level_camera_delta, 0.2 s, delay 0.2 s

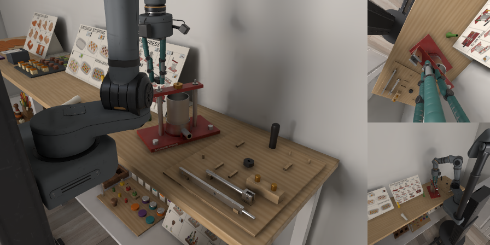R -84 313 898, 0 100 0, -53 0 85, 30. Base. Camera 546, 0 47 88, 100 0 0

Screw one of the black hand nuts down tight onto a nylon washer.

R499503500500490500470 B500500500
